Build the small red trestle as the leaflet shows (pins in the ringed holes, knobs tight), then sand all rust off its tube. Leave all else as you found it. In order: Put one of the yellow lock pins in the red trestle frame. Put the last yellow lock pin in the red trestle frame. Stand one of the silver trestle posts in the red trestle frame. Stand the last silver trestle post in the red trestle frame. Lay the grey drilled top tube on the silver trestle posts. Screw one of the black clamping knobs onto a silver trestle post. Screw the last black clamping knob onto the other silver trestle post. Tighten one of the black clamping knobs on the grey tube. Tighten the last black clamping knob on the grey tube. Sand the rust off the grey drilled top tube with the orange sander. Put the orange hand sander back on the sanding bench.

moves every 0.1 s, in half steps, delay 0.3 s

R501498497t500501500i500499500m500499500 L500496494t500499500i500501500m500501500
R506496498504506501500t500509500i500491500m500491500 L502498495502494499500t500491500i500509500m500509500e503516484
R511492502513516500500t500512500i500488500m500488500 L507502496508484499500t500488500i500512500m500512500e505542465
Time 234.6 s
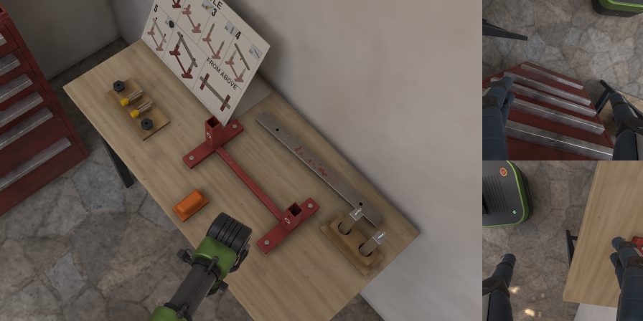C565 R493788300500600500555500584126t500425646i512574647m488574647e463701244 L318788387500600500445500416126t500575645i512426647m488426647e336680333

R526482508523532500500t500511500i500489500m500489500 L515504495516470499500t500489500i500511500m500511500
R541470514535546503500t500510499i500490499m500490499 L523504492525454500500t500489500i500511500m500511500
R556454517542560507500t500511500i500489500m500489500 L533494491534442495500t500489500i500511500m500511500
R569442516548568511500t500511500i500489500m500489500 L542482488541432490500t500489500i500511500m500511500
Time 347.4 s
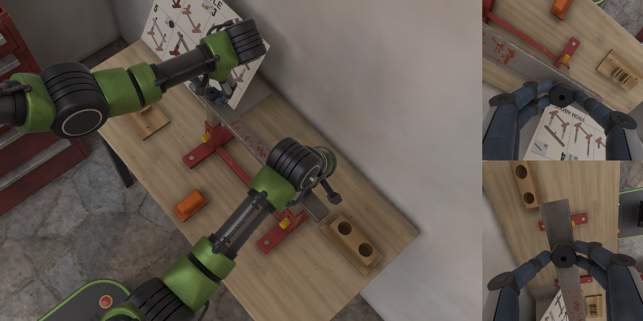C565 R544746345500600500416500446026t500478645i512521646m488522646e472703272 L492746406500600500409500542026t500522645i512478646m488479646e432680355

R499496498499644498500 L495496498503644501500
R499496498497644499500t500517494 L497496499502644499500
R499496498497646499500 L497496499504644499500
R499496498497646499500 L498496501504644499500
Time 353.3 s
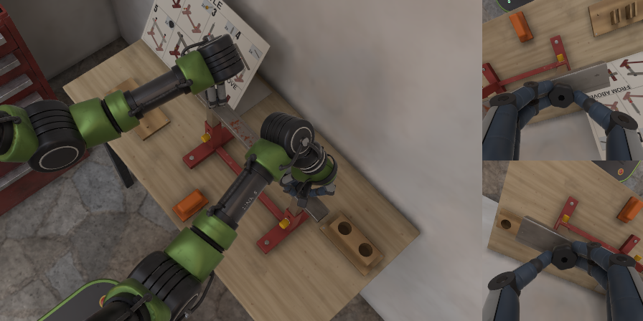C565 R544747345499600501411499545024t500479644i512520646m488522646e476694283 L492746406499600499490501600025t500521644i512479646m488480646e418697347

R498494494496604499500 L500496500503602497500
hold
L500496500501526497500
R498494494500510500500
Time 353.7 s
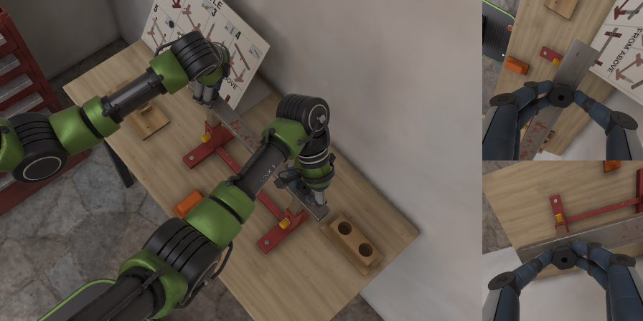C565 R544747346500600501463499593024t500479644i512520646m488522646e484682293 L492746406499600500559501581025t500521644i512479646m488480646e409702345

R498496494
hold
hold
hold
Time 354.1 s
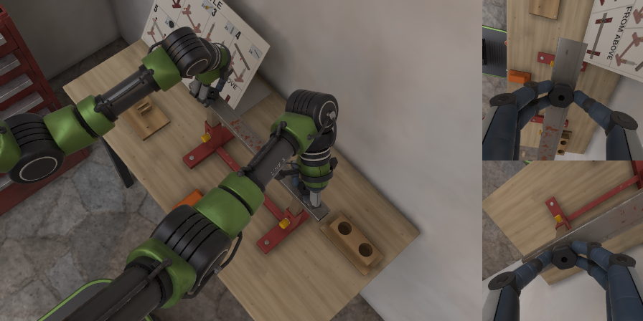C565 R544746345500600500474500597024t500479644i512520646m488522646e486679294 L492746406500600500567500574025t500521644i512479646m488480646e408703345

hold
R499494496
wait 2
R499494496500506500500t500508497i500493498m500492498 L497496499500506500500t500491497i500507498m500507498
R497494497500504500500t500500499i500499500m500499500 Lt500501500i500501500m500501500
R497494497500468500500t500499500i500501500m500501500 L497496497500468500500t500501500i500499500m500499500
R497496497500420500500t500498500i500503500m500503500 L497498497500420500500t500502500i500497500m500497500
R497498497500378500500 L497498497500378500500t500501500
